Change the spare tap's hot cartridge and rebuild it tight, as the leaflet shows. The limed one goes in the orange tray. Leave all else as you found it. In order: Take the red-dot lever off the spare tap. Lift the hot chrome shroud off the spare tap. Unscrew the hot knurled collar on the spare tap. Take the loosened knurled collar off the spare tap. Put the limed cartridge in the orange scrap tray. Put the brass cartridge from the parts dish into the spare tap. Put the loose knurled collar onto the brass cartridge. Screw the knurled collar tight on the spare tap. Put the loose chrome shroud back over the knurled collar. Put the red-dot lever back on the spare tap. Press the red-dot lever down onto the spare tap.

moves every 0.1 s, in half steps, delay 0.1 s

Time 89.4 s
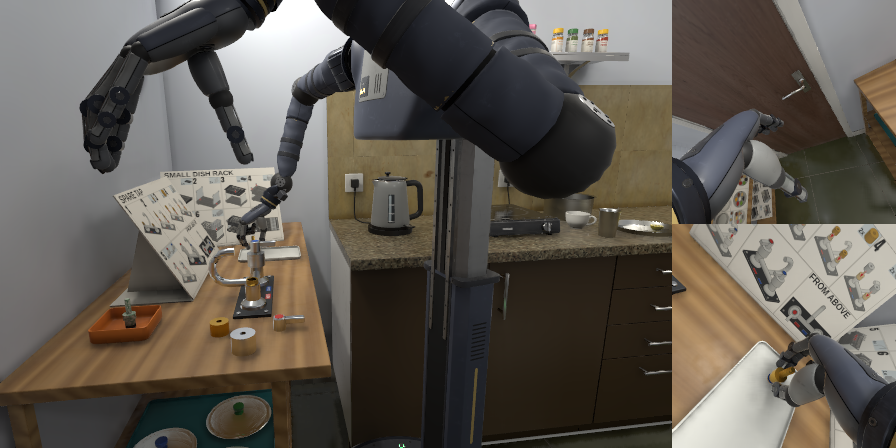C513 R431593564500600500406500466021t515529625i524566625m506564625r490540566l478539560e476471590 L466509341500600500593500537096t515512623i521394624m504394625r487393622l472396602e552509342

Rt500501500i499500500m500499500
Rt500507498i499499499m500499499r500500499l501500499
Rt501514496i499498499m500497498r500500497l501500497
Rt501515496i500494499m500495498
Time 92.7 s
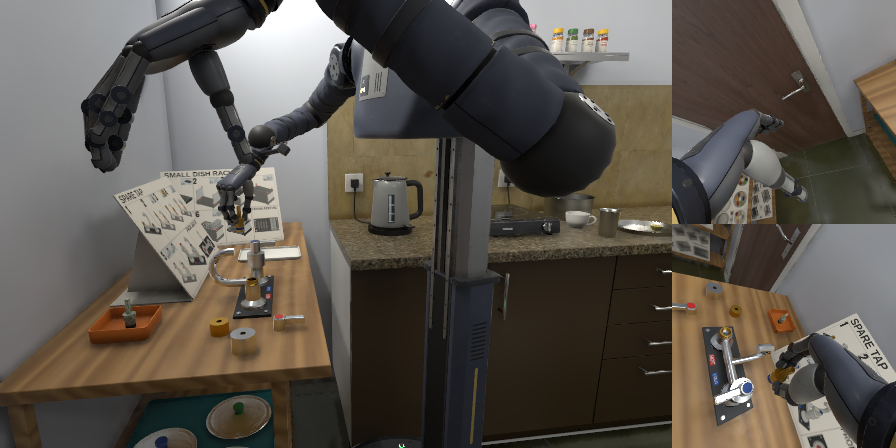C513 R439556495500600500440500420017t515531624i524564625m506562625r490543556l478541551e482492587 L466509341500600500593500537096t515512623i521394624m504394625r487393622l472396602e553509342

R539496400500480500500
R540498402498482501500
R539502406498482501500
R531522427500482500500
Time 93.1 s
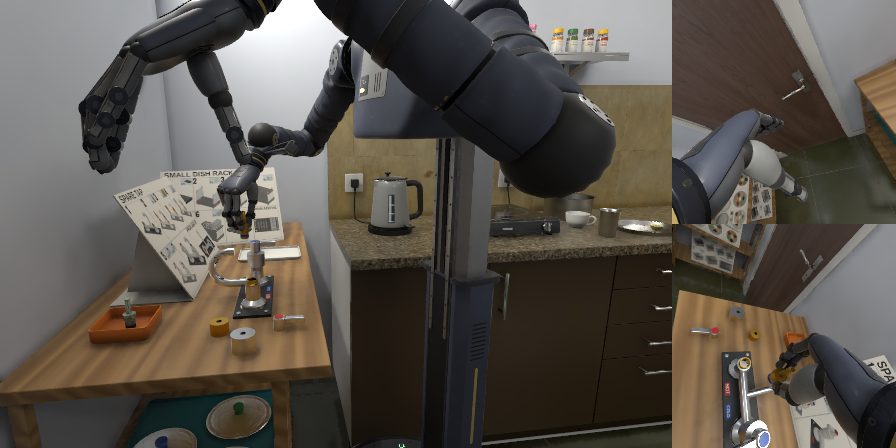C513 R447556473500600500453500412017t515531624i524564625m506562625r490543556l478541551e479514572 L466509341500600500593500537096t515512623i521394624m504394625r487393622l472396602e553509342

R518550457500482500500
R508568483500484500500
R502570499498488501500
R501556502498492501500
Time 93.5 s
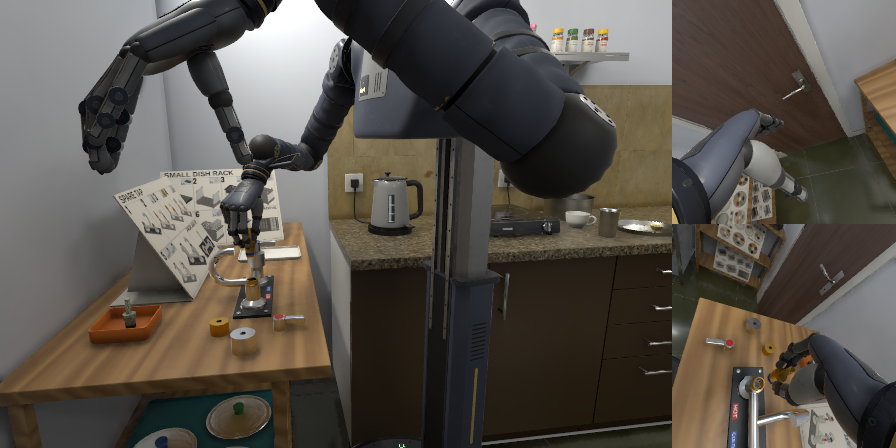C513 R452565462500600501464501407017t515531624i524564625m506562625r490543556l478541551e478522563 L466509341500600500593500537096t515512623i521394624m504394625r487393622l472396602e553509342

R501540502
R500522500
R500508500
hold
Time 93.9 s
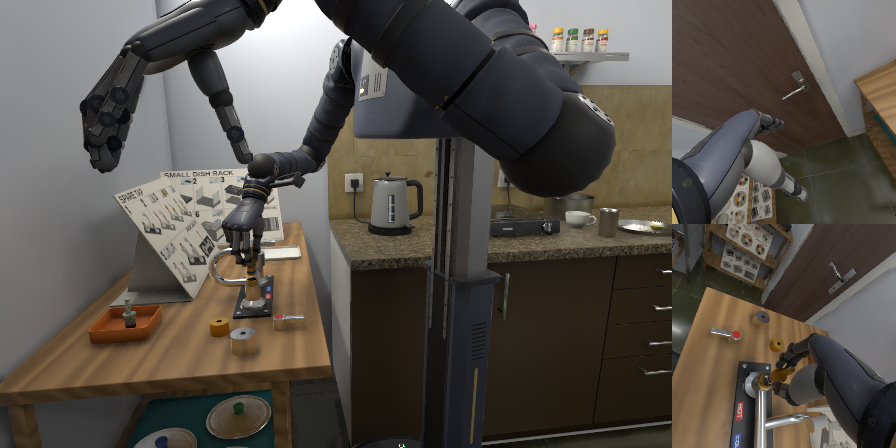C513 R452574463500600500468500405017t515531624i524564625m506562625r490543556l478541551e480523563 L466509341500600500593500537096t515512623i521394624m504394625r487393622l472396602e553509342

hold
hold
hold
R500504500499500498500
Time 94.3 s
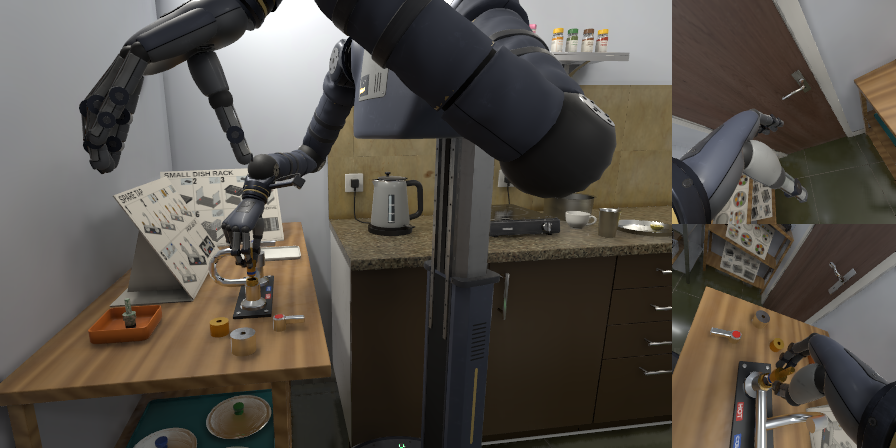C513 R452574463500600500468500405017t515531624i524564625m506562625r490543556l478541551e480523563 L466509341500600500593500537096t515512623i521394624m504394625r487393622l472396602e553509342

R499510503
R499516503497500499500
R501520502
R500522500
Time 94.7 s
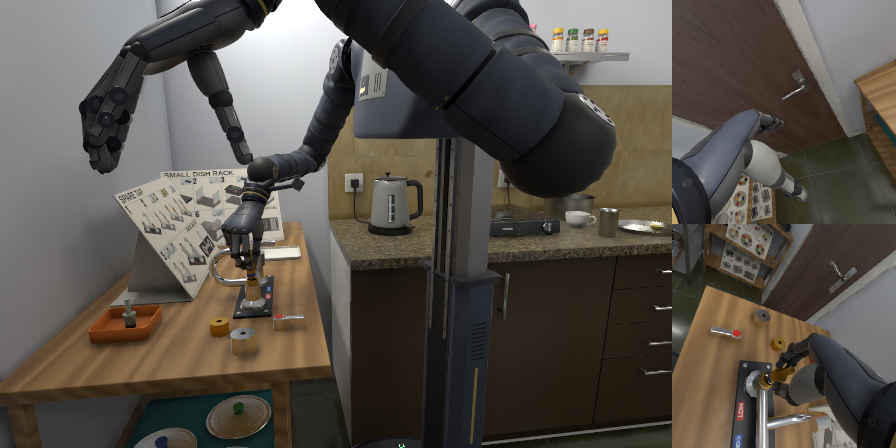C513 R452576463501600499468499405017t515531624i524564625m506562625r490543556l478541551e480523563 L466509341500600500593500537096t515512623i521394624m504394625r487393622l472396602e553509342

R502522499
R500520500
R500518500
R500510500
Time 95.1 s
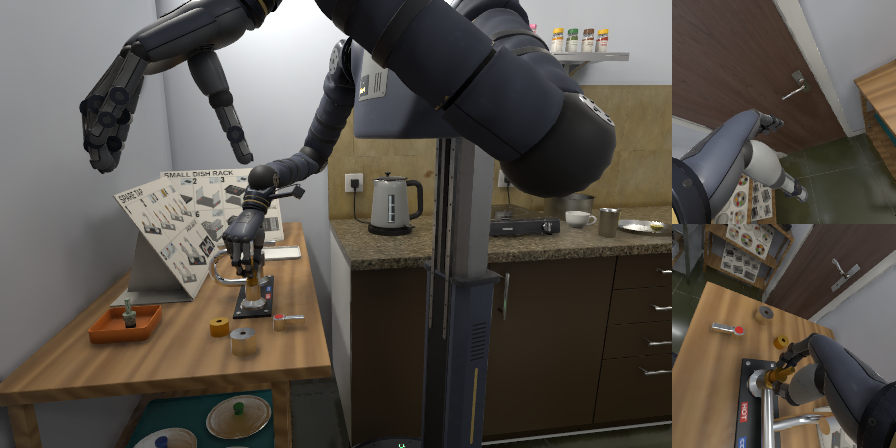C513 R452580463501600498468499405017t515531624i524564625m506562625r490543556l478541551e482524563 L466509341500600500593500537096t515512623i521394624m504394625r487393622l472396602e553509342

hold
hold
Rt501506498i500497499m500497499
Rt500499500i500499500m500499500
Rt500499500i500502500m500502500
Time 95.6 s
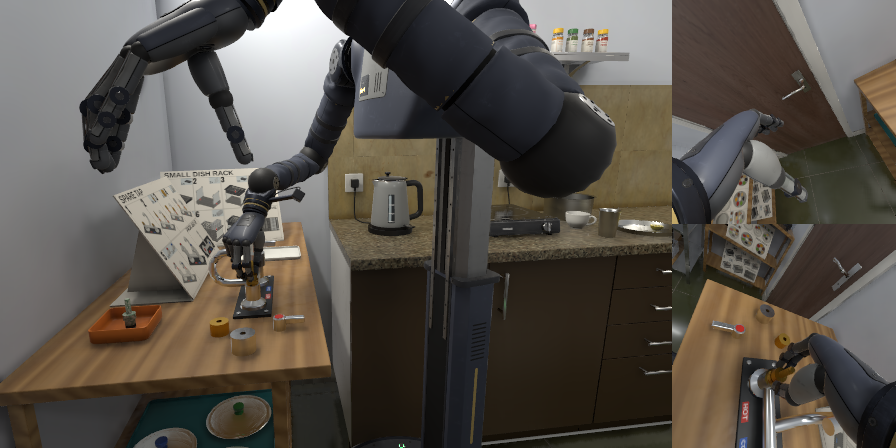C513 R452582463501600498468499405018t515531624i524564625m506562625r490543556l478541551e482524562 L466509341500600500593500537096t515512623i521394624m504394625r487393622l472396602e553509342

Rt500498500i500503500m500503500
Rt500497500i500504500m500504500
Rt500492500i500508500m500508500r500499502l500499501
Ri500506500m500508500r501496503l501497503
